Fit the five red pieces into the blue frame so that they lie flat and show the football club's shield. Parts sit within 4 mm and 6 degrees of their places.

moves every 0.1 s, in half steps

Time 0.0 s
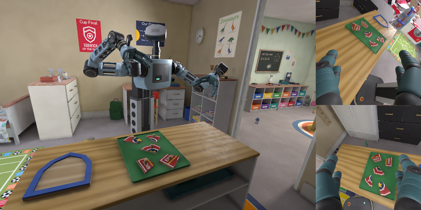C517 R477509441562560450428520434112t519434631i519566631m481566631r481434631e390518504 L576543490436553445423456547112t519566631i519434631m481434631r481566631e595554583

R500498504 L500498502
B499497500
B495489500
B491477500
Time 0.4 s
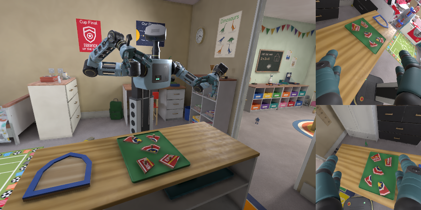C517 R476509441562561450428519434112t519434631i519566631m481566631r481434631e388518503 L574543489436553445423456547112t519566631i519434631m481434631r481566631e593554582

B486465500
B482455500
L490498497 B479448500
B477443500
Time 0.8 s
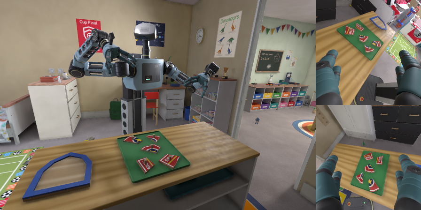C517 R455509431562560450428520434112t519434631i519566631m481566631r481434631e371518496 L554542479436553445423456547112t519566631i519434631m481434631r481566631e576554574

B476440500
B476439500
B476440499
B478444499
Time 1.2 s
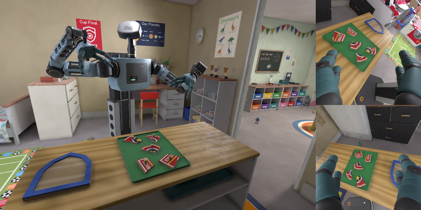C517 R430509419562561450428520434112t519434631i519566631m481566631r481434631e346518484 L529543467436553445423456547112t519566631i519434631m481434631r481566631e551554562

B480451500
R504498504 B484460500
B488469500
B492480500
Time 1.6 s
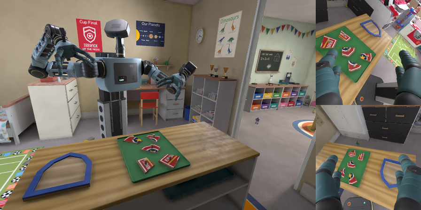C517 R415509412562560450428520434112t519434631i519566631m481566631r481434631e329518475 L514542460436554445423457547112t519566631i519434631m481434631r481566631e534554554

hold
hold
hold
hold
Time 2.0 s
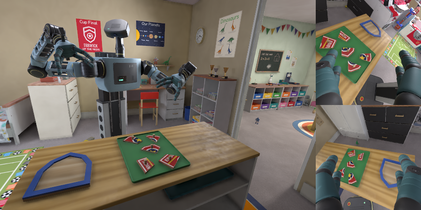C517 R415509412562561450428519434112t519434631i519566631m481566631r481434631e327518474 L514543460436553445423456547112t519566631i519434631m481434631r481566631e532554553

hold
hold
hold
hold
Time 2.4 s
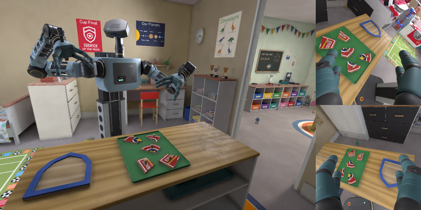C517 R413509411562561450428520434112t519434631i519566631m481566631r481434631e327518475 L513543460436553445423456547112t519566631i519434631m481434631r481566631e532554553

hold
R507498495500500502500t500512500i500488500m500488500r500512500 L509498507500498500500
R514498483502498502500 L519498510500494500500
R531504469501496506500t500511500i500489500m500489500r500511500 L531498515500492500500
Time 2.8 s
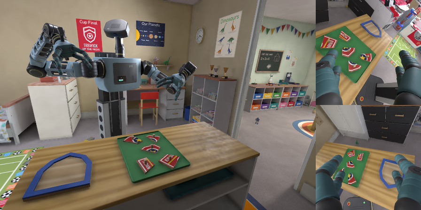C517 R415509410562561451428519433095t519445632i519556632m481556632r481444632e327517473 L515542460437553444422456546112t519566631i519434631m481434631r481566631e532554553

R550510458503496508500t500510499i500490499m500490499r500510499 L537500517500490500500
R573524453503494510500t500511500i500490500m500490500r500510500 L542500520500488500500
R591538454503494510500t500511500i500489500m500489500r500511500 L544500522500488500500
R604556463503494512500t500512500i500489500m500489500r500511500 L548500525500486500500
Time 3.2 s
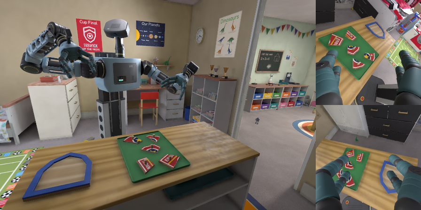C517 R425512403560566454429517432076t519455631i519547631m481547631r481453631e331510460 L521542463440553440420456541112t519566631i519434631m481434631r481566631e533554557

R611570474503494512500t500512500i500489500m500489500r500511500 L550500527500486500500
R612582488503494512500t500511500i500489500m500489500r500511500 L553498531500486500500
R610588502503494510500t500512500i500489500m500489500r500511500 L555498533500486500500
R605594514503494510500t500512500i500488500m500488500r500512500 L555500535500484500500
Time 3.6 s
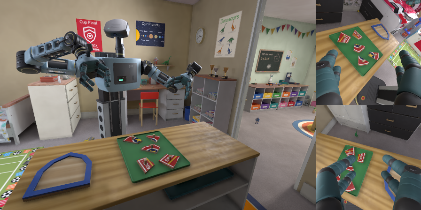C517 R445527399556572458431513429046t519471631i519533632m481533632r481467632e341509441 L531543468446553435417456533112t519566631i519434631m481434631r481566631e534553563

R600598523503494510500t500507500i500488500m500488500r500512500 L555500535500484500500
R593602533503494510500t500506500i500493500m500493500r500507500 L555500537500484500500
R588604542503494512500i500494500m500494500r500506500 L557498539500484500500
R582606552503494512500t500503499i500496499m500496499r500504499 L554500543500482500500
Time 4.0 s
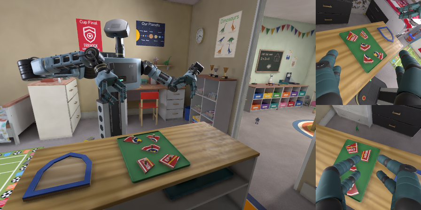C517 R459542403553576462432511427031t519478631i519525632m481525632r481476632e355517427 L539543472451553431414456526112t519566631i519434631m481434631r481566631e535553569

R575608557503494512500t500507498i500489497m500489497r500511497e585562452 L554498543500482500500
R566610562505492513500t500501500i500498500m500498500r500502500e586558462 L552498545500482500500e499500534
R562610564505492514500e587560470 L550498545500484500500
R567610556505492514500t500497501i500503501m500503501r500497501e595566477 L548500545500484498500
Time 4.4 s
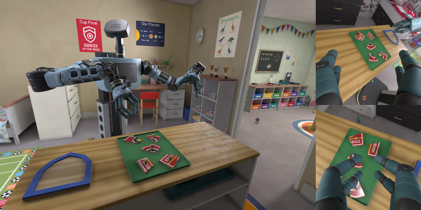C517 R472563414547581466435507425024t519480631i519520631m481520631r481480631e369527420 L549543480459553426412456517112t519566631i519434631m481434631r481566631e535552575

R574610545504492516500e602564481 L548500545500484498500
R583608532505492514500e607566492 L544500544500484500500
R588606520503492514500e608562500 L542500544500484500500
R585602514503492514500e602556507 L538498542500486500500
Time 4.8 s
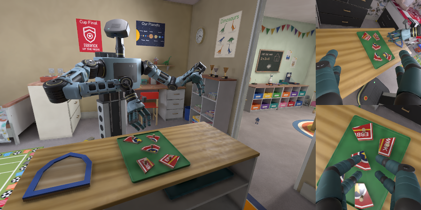C517 R486581419541586470438503422026t519479631i519521631m481521631r481479631e386538418 L557543487467553422410456508112t519566631i519434631m481434631r481566631e534552582

R577596511501492512500e591548513 L534498541500488500500
R562584508501494510500e575538515 L531498539500488500500
R548572506501496506500 L529498537500488500500
R530552503 L523498532500490500500
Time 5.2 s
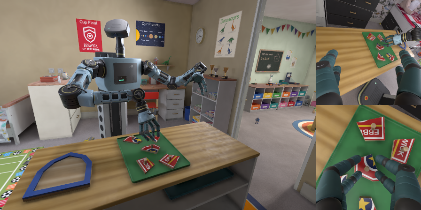C517 R496595420537589472440500420026t519479631i519521631m481521631r481479631e400545420 L563543494472553420410456502112t519566631i519434631m481434631r481566631e533551587

R516536501 L519498528500492500500
R506520501500498500500 L510498517500494500500
hold
R498502500
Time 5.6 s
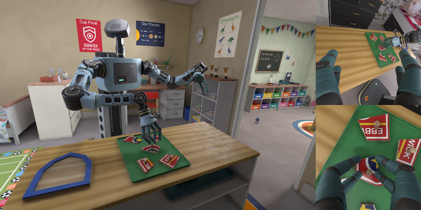C517 R498599420536589473441500419026t519479631i519521631m481521631r481479631e402547421 L565543496475553419410456499112t519566631i519434631m481434631r481566631e533550589

L498500502
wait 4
R496498500 L496498502
hold
hold
L496498500
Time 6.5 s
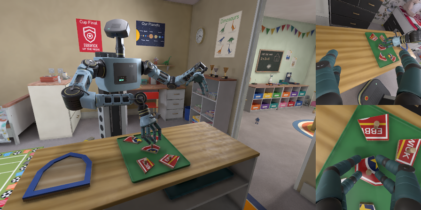C517 R498599420537589473441500419026t519479631i519521631m481521631r481479631e402547421 L565543497475553419410456499112t519566631i519434631m481434631r481566631e533550590

hold
hold
R498514500
R496528500t500501500i500499500m500499500r500501500
R496538500t500504499i500494498m500494498r500506498
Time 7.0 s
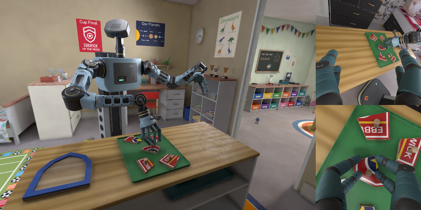C517 R498602420536589473441500419025t519480631i519521631m481521631r481479631e402548422 L565543497475553419410456499112t519566631i519434631m481434631r481566631e533551590

R496536500t500505500i500495500m500495500r500505500
R498528500t500505500i500495500m500495500r500505500
R498520500t500504501i500497501m500497501r500503501
Rt500505500i500496500m500496500r500504500
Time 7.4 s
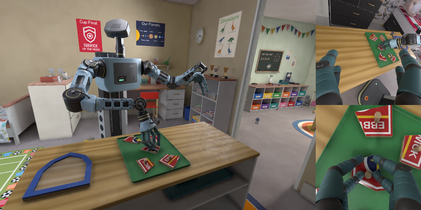C517 R498606420536589473441500419014t519485631i519515631m481515631r481485631e402550423 L565543496475553419410456499112t519566631i519434631m481434631r481566631e533551590

Rt500505500i500495500m500495500r500505500
Rt500506500i500495500m500495500r500505500
Rt500505500i500496500m500495500r500505500
Rt500505500i500495500m500501500r500499500
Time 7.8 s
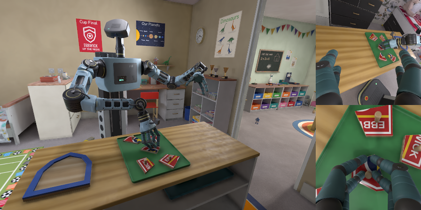C517 R498606420537589473441500419003t519492631i519510631m481513632r481487632e402550423 L565543497475553419410456499112t519566631i519434631m481434631r481566631e533550590

Rt500505500i500495500r500499500
Ri500495500
Rt500501499i500499499m500497499r500502499
Rt500503498i500496498m500493498r500506498
hold
Ri500495498r500507498
R498498500t500503499m500494498
R498492500r500506498
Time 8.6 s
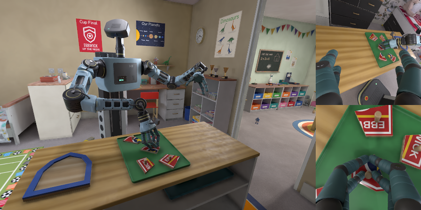C517 R498607420536589473441500419000t519495631i519508631m481512631r481488631e402550423 L565543497475553419410456499112t519566631i519434631m481434631r481566631e533551590

R498484500
R492470499
R482456496
R465444489500496500500e465470483
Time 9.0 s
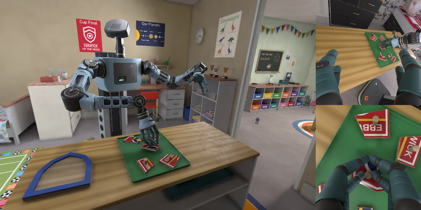C517 R497603420537589473441500419000t519495631i519508631m481512631r481488631e401549422 L565543496475553419410456499112t519566631i519434631m481434631r481566631e533551590

R442438480500492500500e442460480
R420438472500488500500e415450480
R399444466500486500500
R385454463500486500500t500502499i500496498
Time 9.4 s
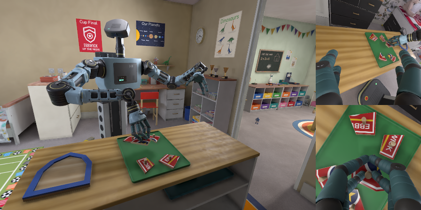C517 R483592415539589475446500416000t519495631i519508631m481512631r481488631e388541419 L565543496475553419410456499112t519566631i519434631m481434631r481566631e533551590

R379464461500484500500
R375472458502484500500
R373480458500482502500
R372486456500482502500
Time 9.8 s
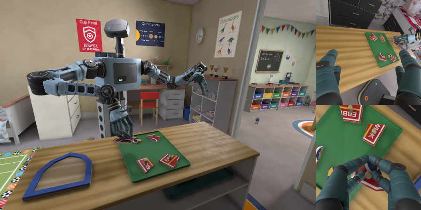C517 R463587408541589479454500411000t519495631i519507631m481512631r481488631e367531422 L565543496475553419410456499112t519566631i519434631m481434631r481566631e533551590

R372492456500482502500
R372496456500484500500
R373500458500484500500
R373504458500484500500
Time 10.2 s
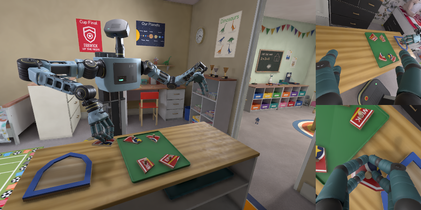C517 R442587401543589483463500407000t519495631i519507631m481512631r481488631e350517431 L565543496475553419410456499112t519566631i519434631m481434631r481566631e533551589

R373508458500482500500
R373514458500482502500i500497499e457454554
R376520456500482502500
R381526459500484500500
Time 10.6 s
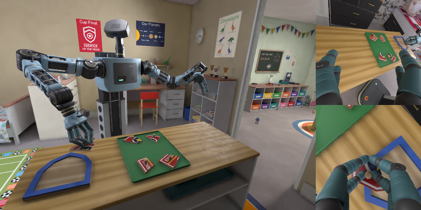C517 R422590394544589488473500404000t519495631i519508631m481512631r481488631e342508441 L565543496475553419410456499112t519566631i519434631m481434631r481566631e533551589

R391534464500486500500t500502499
R406538471500488500500i500497498
R428540477498490502500
R451538485
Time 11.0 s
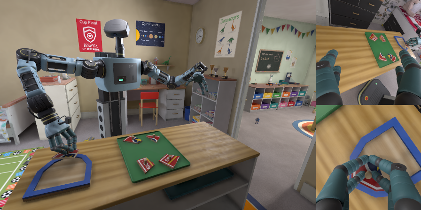C517 R407596389545589490479500402000t519495631i519508630m481512631r481488631e340507444 L565543496475553419410456499112t519566631i519434631m481434631r481566631e533551589

R472532493500496502500
R488522499
hold
hold
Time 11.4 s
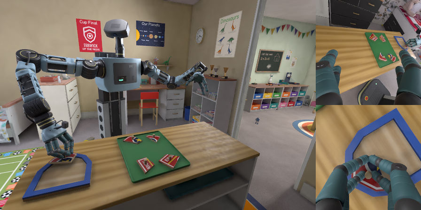C517 R405600388545589491480500402000t519495631i519508630m481512631r481488631e340508443 L565543496475553419410456499112t519566631i519434631m481434631r481566631e533551589

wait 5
R500498504
hold
R500498502
hold
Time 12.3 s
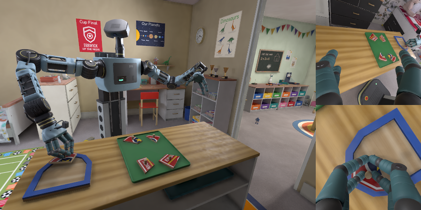C517 R405600388545589491480500402000t519495631i519508630m481512631r481488631e340508443 L565543496475553419410456499112t519566631i519434631m481434631r481566631e533551589

hold
R500504500
R502508500500498500500
R500512500
R500514502
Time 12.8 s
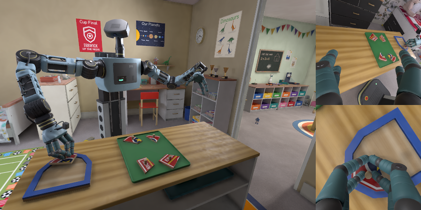C517 R405601388545589492481500402000t519495631i519508630m481512631r481488631e341509442 L565543496475553419410456499112t519566631i519434631m481434631r481566631e533551589

R498514502
R500514502
R498510504
R495508508
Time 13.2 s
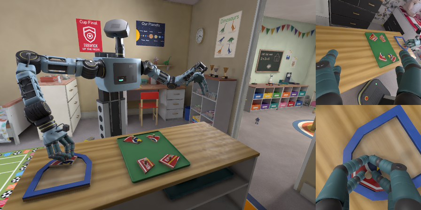C517 R405603388545589492481500402000t519495631i519508630m481512631r481488631e341510441 L565543496475553419410456499112t519566631i519434631m481434631r481566631e533551589

R495506508
R495506506
hold
Ri500496499
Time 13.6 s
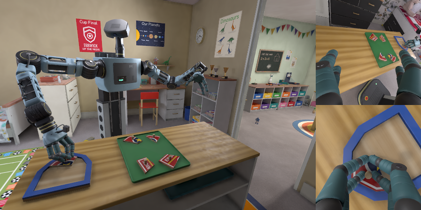C517 R404605389545589492481500402000t519495631i519508630m481512631r481488631e341510441 L565543496475553419410456499112t519566631i519434631m481434631r481566631e533551589

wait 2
Rt500500499i500498499m500495498r500505498
Rt500495500i500503500m500499499r500501499
Rt500489501i500509501m500504500r500496500
Rt500488501i500511501m500506500r500494500
Rm500506500r500494500
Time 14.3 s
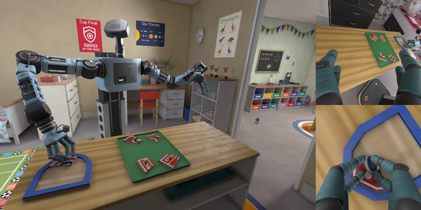C517 R404605389545589492481500402012t519486631i519514631m481514631r481485631e341510441 L565543496475553419410456499112t519566631i519434631m481434631r481566631e533551589

Rm500506500r500495500
Rt500499500i500501500
Rr500497501
R500494502t500497500i500503500m500505501r500495501
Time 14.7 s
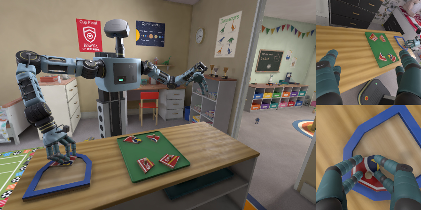C517 R404605389545589492481500402021t519482631i519518631m481520631r481481631e341510441 L565543496475553419410456499112t519566631i519434631m481434631r481566631e533551589

R502482504r500494501
R509468509498502500500m500501500r500496500
R520454518498506500500r500500499
R539446534500510500500
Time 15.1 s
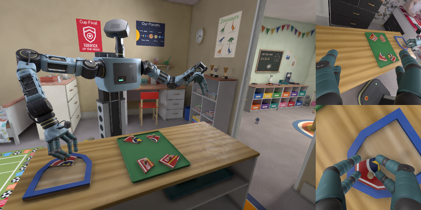C517 R406600390544589490479499402026t519479631i519521631m481522631r481477631e340508443 L565543496475553419410456499112t519566631i519434631m481434631r481566631e533551589

R559444552500512500500r500502500
R580450566502516500500
R595458575500518500500e509486493
R607472576500522500500e514512475
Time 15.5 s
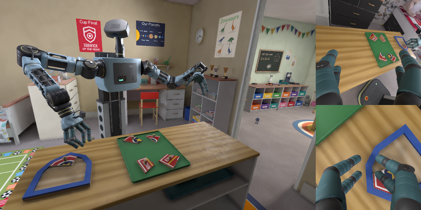C517 R417592399543590487472499404027t519479631i519521631m481522631r481478631e341503444 L565543496475553419410456499112t519566631i519434631m481434631r481566631e533551589

R616486569500522500500
R621498559500524498500
R626506550500524498500
R626510550500524498500
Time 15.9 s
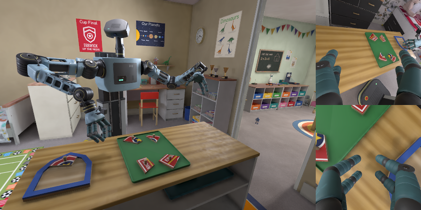C517 R440592410540590482459500409027t519479631i519521631m481522631r481479631e346512435 L565543496475553419410456499112t519566631i519434631m481434631r481566631e533550589

R625514558500522498500
R618514569500520498500
R611514581500520498500
R598514589500520500500
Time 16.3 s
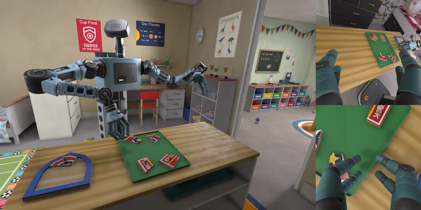C517 R459594422538590477448500414027t519479631i519521631m481522631r481479631e361529424 L565543496475553419410456499112t519566631i519434631m481434631r481566631e533550589

R584516594500520500500
R564516592500516500500e601578489
R543516582500514498500e579558497
R520516566500510498500
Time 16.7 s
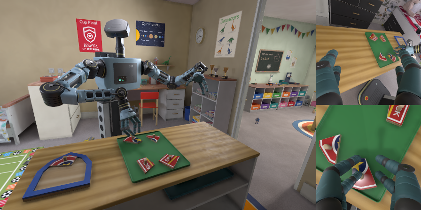C517 R469597434535590474441500419027t519479631i519521631m481522631r481479631e378543421 L565543496475553419410456499112t519566631i519434631m481434631r481566631e533550590

R502514544
R494512526
R491508511
hold
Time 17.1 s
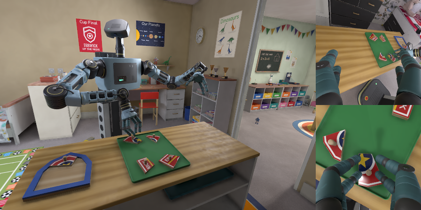C517 R470599440535590473439500421027t519479631i519521631m481522631r481479631e381546422 L565543497475553419410456499112t519566631i519434631m481434631r481566631e533551590

hold
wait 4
R496500500
hold
hold
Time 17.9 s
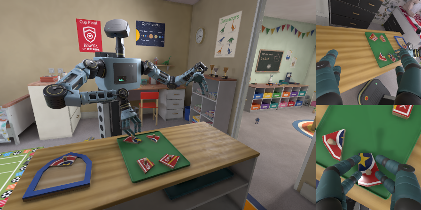C517 R469599440535590473439500421027t519479631i519521631m481522631r481479631e381546422 L565543496475553419410456499112t519566631i519434631m481434631r481566631e533551589

hold
R498512500
R498526500t500501500i500499500r500501500
R498536500t500505499i500493498m500495499r500506498
R498536500t500505500i500494500m500496500r500505500
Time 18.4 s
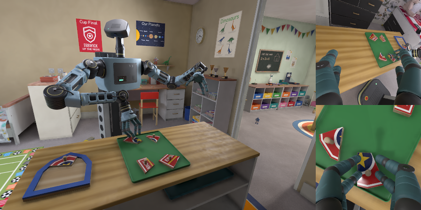C517 R469603440535590473439500421024t519480631i519520631m481521631r481480631e381547423 L565543496475553419410456499112t519566631i519434631m481434631r481566631e533551589

R498528502t500505500m500496500r500505500
R498520502t500505500i500496500m500496500r500503500
Rt500505500i500495500m500496500r500504500
Rt500505500i500495500m500496500r500504500
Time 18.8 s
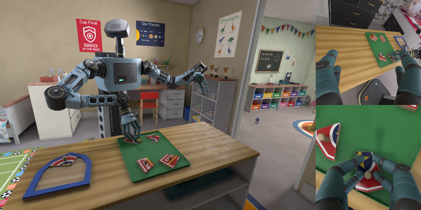C517 R469607440535590473439500421012t519486631i519514631m481516631r481485631e380549423 L565543496475553419410456499112t519566631i519434631m481434631r481566631e533551589

Rt500505500i500495500m500496500r500504500
Rt500505500i500495500m500496500r500504500
Rt500505500i500495500m500496500r500505500
Rt500505500i500495500m500501500r500499500
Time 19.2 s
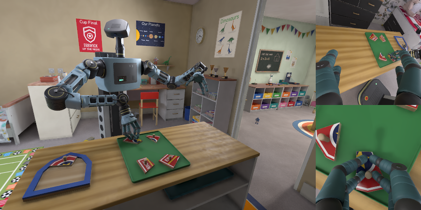C517 R469607440535590473439500421000t519492631i519509631m481513631r481487631e380549423 L565543497475553419410456499112t519566631i519434631m481434631r481566631e533551589

Rt500501499i500499499m500499499r500502499
Rt500503498i500495497m500493497r500507497
Rt500502498i500496497m500495498r500506498
Rt500504498i500493497m500491497r500509497
Rt500502500i500497499m500495499r500505499
hold
R500496500
R498488500t500502499
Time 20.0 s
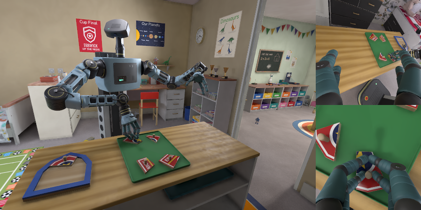C517 R469607440535590473439500421000t519494631i519507630m481513631r481488631e380549423 L565543497475553419410456499112t519566631i519434631m481434631r481566631e533551589

R496476498
R489460491500498500500r500505498
R480446482500494500500
R461436462500488500500
